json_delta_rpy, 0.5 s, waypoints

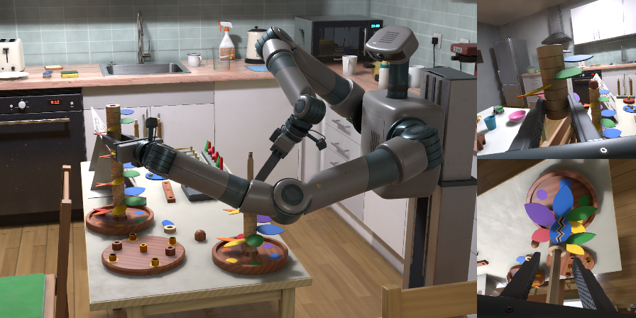R 507 118 253, 49 -24 -84, 45 89 0, 58. L 916 60 379, 48 -88 1, -88 -48 0, 39. Base. Camera 867 1934 868, -16 -95 -29, -99 16 0

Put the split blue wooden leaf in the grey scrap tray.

{"right": {"position": {"x": 25.6, "y": -12.7, "z": -44.3}}, "left": {"position": {"x": 0.2, "y": -0.1, "z": 0.0}, "grip": 0.21}, "base": {"forward": 0.0, "left": 0.1, "turn_left": 0.0}}
